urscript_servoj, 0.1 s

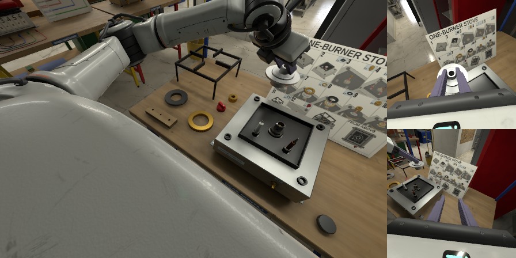R joints 119 101 -96 127 -79 56 -1, 457 -334 1113, 73 40 -56, 48 -88 -1, 42. L joints 82 36 -70 101 -126 70 43, 638 88 1049, 69 -27 -67, -36 -93 0, 27. Torso joints 342. Base. Camera 127 46 1301, 46 37 -81, 63 -78 0
servoj([2.0854, 1.7696, -1.6753, 2.2162, -1.3829, 0.9714, -0.0094]) # right
rq_move(171) # right
servoj([1.4339, 0.6199, -1.2158, 1.7545, -2.1936, 1.2247, 0.7559]) # left
rq_move(201) # left
set_torso([0.342])
set_base([0.000, 0.000, 0.0000])

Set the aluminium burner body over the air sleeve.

servoj([2.0865, 1.7697, -1.6736, 2.2168, -1.3829, 0.9735, -0.0079]) # right
servoj([1.4428, 0.6121, -1.2413, 1.9001, -2.2053, 1.2706, 0.8608]) # left
rq_move(255) # left
